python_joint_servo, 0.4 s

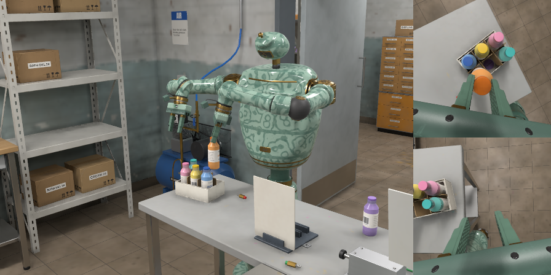R joints 80 73 -66 128 -138 106 19, 429 -318 242, 35 0 -94, 1 -100 0, 44. L joints 92 11 -78 91 -135 103 -4, 492 -48 252, 22 -24 -95, -76 -65 -1, 27. Torso joints 382. Base. Camera 1972 1072 765, -76 -59 -26, -61 79 -3
right.servo_j([1.404, 1.278, -1.159, 2.241, -2.402, 1.854, 0.331])
right.gripper.move(0.044)
left.servo_j([1.605, 0.194, -1.358, 1.582, -2.349, 1.797, -0.063])
left.gripper.move(0.027)
torso.move(0.382)
base.move(0.000, 0.000, 0.000)

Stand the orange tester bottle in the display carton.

left.servo_j([1.490, 0.204, -1.412, 1.596, -2.414, 1.694, -0.013])
left.gripper.move(0.021)
